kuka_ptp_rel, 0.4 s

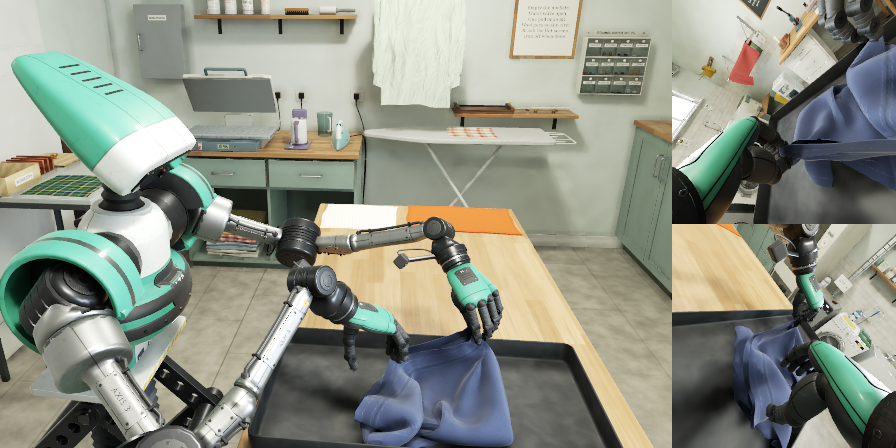R joints 55 37 -47 120 45 -82 32, 482 -51 288, 8 4 -100, 87 49 9, 60, tips 15 9 124, 21 84 125, 4 84 125, -13 84 122, -28 87 109. L joints 68 13 -33 54 67 -68 -59, 686 67 271, 30 -8 -95, -30 94 -17, 0, tips 17 -45 122, 21 -58 127, 4 -53 126, -13 -47 122, -28 -49 109. Torso joints 286. Base. Camera 484 -904 879, -8 93 -37, 100 8 0

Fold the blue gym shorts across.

R: PTP_REL {A1 -6.45, A2 4.44, A3 -0.72, A4 9.98, A5 -12.19, A6 -2.68, A7 13.74}
R: GRIP(59.6)
